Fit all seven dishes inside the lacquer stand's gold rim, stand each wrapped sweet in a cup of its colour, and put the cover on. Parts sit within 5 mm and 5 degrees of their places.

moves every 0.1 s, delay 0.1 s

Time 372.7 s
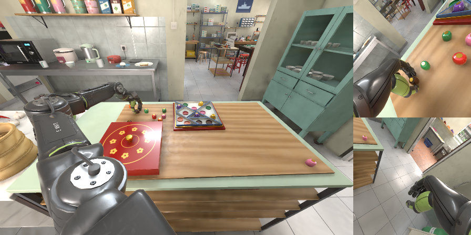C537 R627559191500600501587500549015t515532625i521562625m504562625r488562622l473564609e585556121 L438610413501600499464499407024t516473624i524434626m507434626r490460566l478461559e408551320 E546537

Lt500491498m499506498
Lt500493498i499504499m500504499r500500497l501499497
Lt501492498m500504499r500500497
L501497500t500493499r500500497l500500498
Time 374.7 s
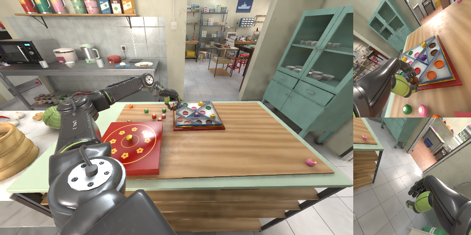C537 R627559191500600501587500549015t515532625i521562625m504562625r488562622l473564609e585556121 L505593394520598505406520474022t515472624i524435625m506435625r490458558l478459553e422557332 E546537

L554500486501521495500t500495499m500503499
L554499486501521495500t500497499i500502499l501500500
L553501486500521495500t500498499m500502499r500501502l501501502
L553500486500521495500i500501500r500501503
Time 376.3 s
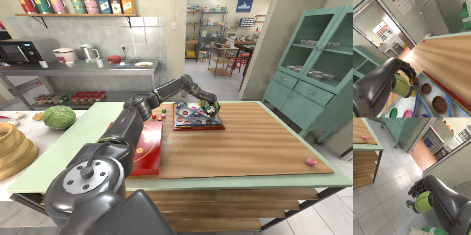C537 R627559191500600501587500549015t515532625i521562625m504562625r488562622l473564609e585556121 L550593381532594488412534533023t515474624i524436625m506435626r490459563l479461557e463564345 E546537

Li499501500r499500500
Lt500494499i499502500l500499499
Lt500496499r500499498
L498499499t500497499r500500499
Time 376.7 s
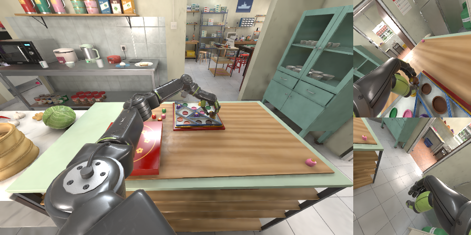C537 R627559191500600501587500549015t515532625i521562625m504562625r488562622l473564609e585556121 L550593381532594488412534533023t515473625i524435626m506435625r490459563l478460556e463564345 E546537

Li500501500
Lt500498500r500500501l501500501
Lm500501500
Lr500500501
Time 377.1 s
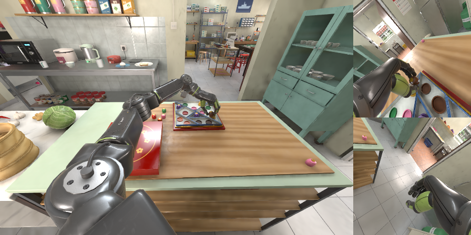C537 R627559191500600501587500549015t515532625i521562625m504562625r488562622l473564609e585556121 L550593381532594488412534533024t515474625i524436626m506435626r490459563l479460557e463564345 E546537

L497503499500501500500r500500501l500501501
L493508496500502500500
L492513496t500498499r500500501
L494517498l500500501e494505499
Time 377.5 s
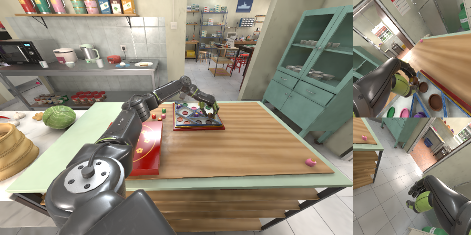C537 R627559191500600501587500549015t515532625i521562625m504562625r488562622l473564609e585556121 L548597380532594488412534534024t515474625i524435626m506435626r490459564l479461558e460566345 E546537

L497518499e497504499
L499515499
L500510499t500499500m500501500
L501504499t500500501i500500501m500499500
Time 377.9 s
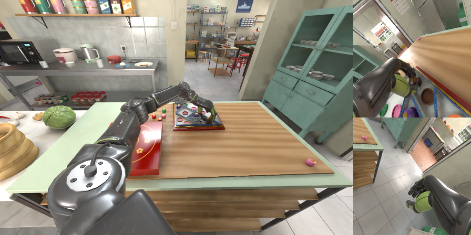C537 R627560191500600501587500549015t515532625i521562625m504562625r488562622l473564609e585556120 L547604379532594487412534534024t515474624i524435626m506435626r490459565l478461559e460568344 E546537

L501500499t500502500i500498500m500498500
Lt500504500i500495500m500495500
L501499500
Lt500503500
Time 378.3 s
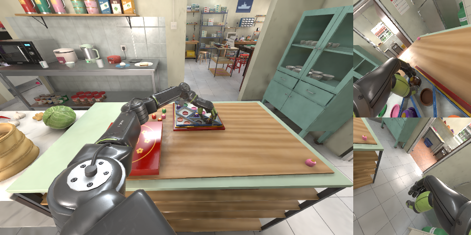C537 R627560191500600501587500549015t515532625i521562625m504562625r488562622l473564609e585556121 L548604379532594487412534534031t515477625i524431626m506431626r490459565l478461559e460568345 E546537

Lt500502500
L498495500t500505500i500495500m500496500
L495488501500499500500i500496499r500500501
L486482505500493501500t500501499m500498499l500500501
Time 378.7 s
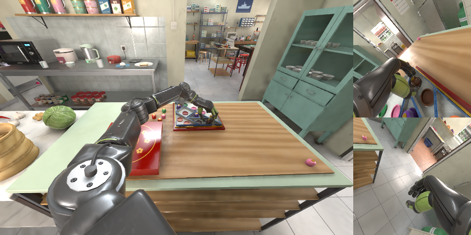C537 R627560191500600501587500549015t515532625i521562625m504562625r488562622l473564609e585556120 L547602380532594487412534534039t515482625i524427626m506427626r490459565l478461559e459567345 E546537

L472481510501486502500t500498500
L458486514501480502500
L449493517501475503500l501500500
L444498519500473504500
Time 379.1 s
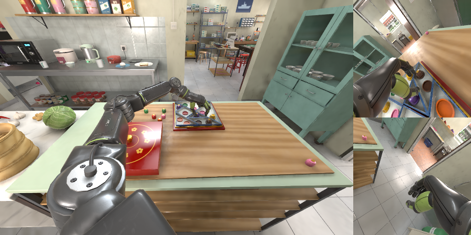C537 R627560191500600501587500549015t515532625i521562625m504562625r488562622l473564609e585556120 L531596386530595498405530508038t515480625i524426625m506427625r490459566l478461559e440563341 E546537

L444499519500472504500
L445499519499472504500
L445499519499472504500
L445499520498472504500
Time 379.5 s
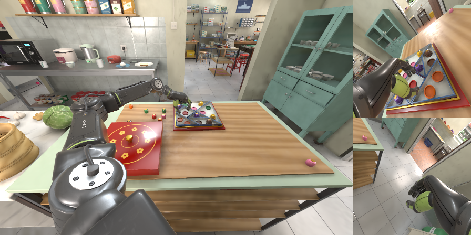C537 R627560191500600501587500549015t515532625i521562625m504562625r488562622l473564609e585556121 L507597395522597508408524467038t515480625i524426625m506427625r490459566l479461559e421557332 E546537

L445499520498472504500
L445499520498472504500
L445499520497472503500
L445499521497472503500
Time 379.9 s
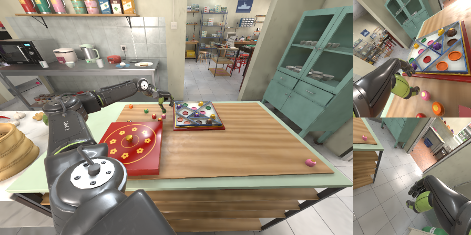C537 R627560191500600501587500549015t515532625i521562625m504562625r488562622l473564609e585556121 L483596404513598512429518432038t515480625i524426625m506427625r490459566l479461559e412553324 E546537

L445499521497472503500
L445499521496472503500e493499494
L446499521496472502500e497501498
L446499522496471502500e500502501
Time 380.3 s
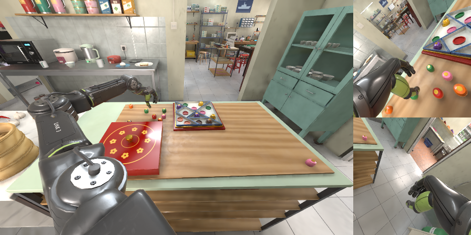C537 R627559191500600501587500549015t515532625i521562625m504562625r488562622l473564609e585556121 L459596414505599510463511408038t515480625i524426625m506427625r490459566l479461559e409552321 E546537

L445500522496471502500
L445500521496472501500
L446500521495472501500
L449502520496473501500
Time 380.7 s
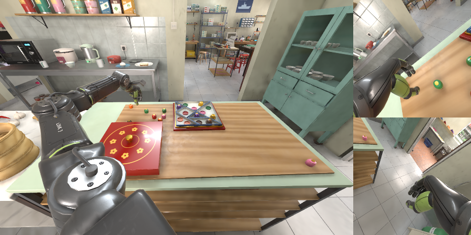C537 R627559191500600501587500549015t515532625i521562625m504562625r488562622l473564609e585556121 L434596423501600504505504400038t515480625i524426625m506427625r490459566l479461559e412553324 E546537

L456507518497477500500
L467511513497483500500
L483514508498490501500
L494512503500496501500
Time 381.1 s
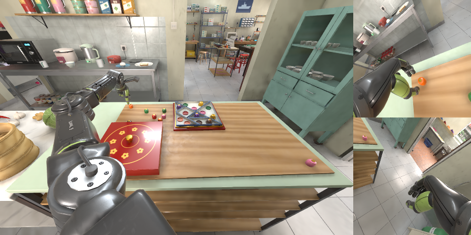C537 R627559191500600501587500549015t515532625i521562625m504562625r488562622l473564609e585556120 L419601429501600500531499405038t515480625i524426625m506427625r490459566l479461559e418555329 E546537

L500506501
hold
hold
hold
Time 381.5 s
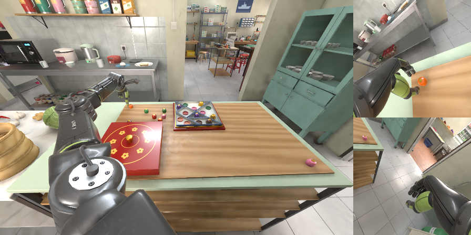C537 R627559191500600501587500549015t515532625i521562625m504562625r488562622l473564609e585556120 L419603429500600500532500405038t515480625i524426625m506427625r490459566l479461559e418556330 E546537

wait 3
L502499500
hold
L502499500
hold
hold
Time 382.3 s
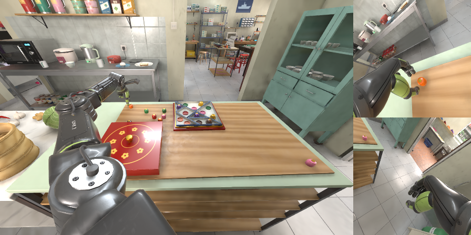C537 R627559191500600501587500549015t515532625i521562625m504562625r488562622l473564609e585556120 L419603429500600500532500405038t515480625i524426625m506427625r490459566l479461559e419556330 E546537

hold
L507505499
L512512499500499500500t500495500i500505500m500504500
L510516500
L505515500t500495500i500505500m500505500
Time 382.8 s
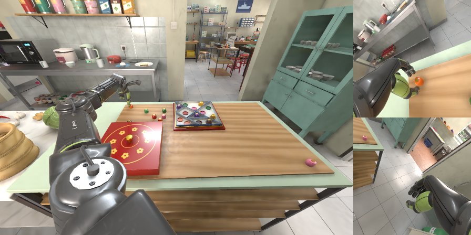C537 R627559191500600501587500549015t515532625i521562625m504562625r488562622l473564609e585556121 L422607429500600500532500405033t515477625i524429625m506429625r490459566l479461559e419557330 E546537

L501509500t500496500i500505500m500505500
Lt500496499i500502500m500501500
Lt501488497i499505499m500505499r500500498l500500498
L501499499t501487497i499505499m500505498r500500497
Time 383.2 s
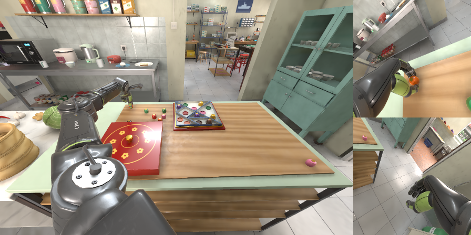C537 R627559191500600501587500549015t515532625i521562625m504562625r488562622l473564609e585556120 L423610429501600500532500405024t515472624i524434625m506433625r490459565l479461559e419557330 E546537

Lt501489498i499506499m500506498l501500497
Lt500491498r500500497
L501498500t500493499i500505499m500505499r500500497l501499498
L501491500t500495499i500503499m500503499l500500498
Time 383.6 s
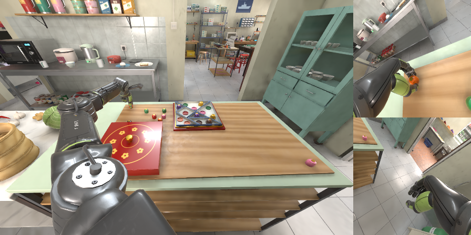C537 R627559191500600501587500549015t515532625i521562625m504562625r488562622l473564609e585556121 L423610429500600500533500405021t515471624i523434625m506434625r490459562l479461556e419557330 E546537

L504482499t500496499i500502499m500502499r500500497l500500498
L514472494501501500500t500497499i500501500m500501500r500499498l500499498
L526465488502503501500t500498499r500499500l500499500
L538469481504504501500i500501500m500501500l500500501
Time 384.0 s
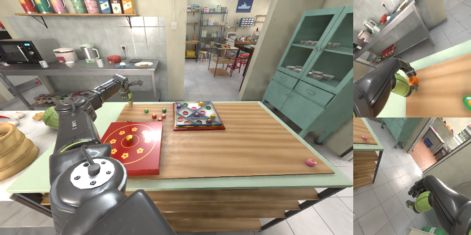C537 R627559191500600501587500549015t515532625i521562625m504562625r488562622l473564609e585556120 L426602427500600501531501405023t515472624i524434625m506433625r490459559l479460553e416555327 E546537

L548477477505504501500t500499500r500500502l500501502
L553488476505505502500r500500502l500501502
L554496476505505502500t501498499m500502499
L554501475505505501500t501496499
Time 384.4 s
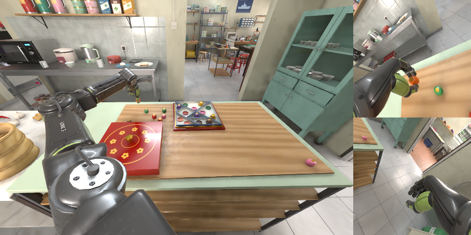C537 R627559191500600501587500549015t515532625i521562625m504562625r488562622l473564609e585556121 L446593418497600509525510404024t515473625i524434625m506433625r490459561l478461556e412553324 E546537

L554501474505505501500r500500501
L554500474505505501500t500494499i499503499m500503499
L554500475505505501500t500494499m500504499r500500499l501499499
L554501475505505501500r499500497l501499498
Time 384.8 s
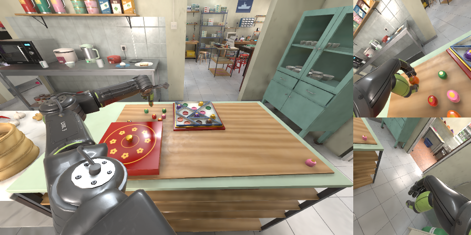C537 R627560191500600501587500549015t515532625i521562625m504562625r488562622l473564609e585556121 L468593407497598518518519403022t515472624i524435625m506434625r490459562l478461556e414554327 E546537

L554501475505505501500
L553500475505506501500m500503499e522508517
L553500475505505501500t501495499m500502499e525507518
L551500475505505500500
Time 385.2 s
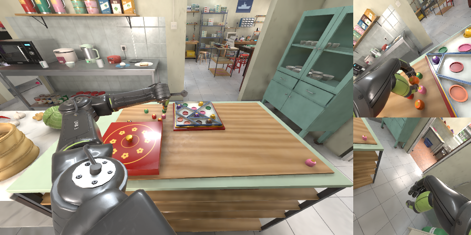C537 R627560191500600501587500549015t515532625i521562625m504562625r488562622l473564609e585556120 L491594396497596527510527404022t515472624i524435625m507434625r490459560l479460554e424558333 E546537

L547500477505505500500
L535500483503503501500i500502500r500500501l500500501
L523500489502502501500
L512500495
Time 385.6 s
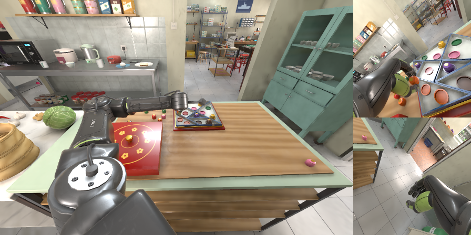C537 R627560191500600501587500549015t515532625i521562625m504562625r488562622l473564609e584556120 L508594387498594533505533406022t516472624i524435625m507434625r490459560l478460554e434562339 E546537

Lt500496499
Lm500502500
Lt500497500r500500501
Li500501500l501500501
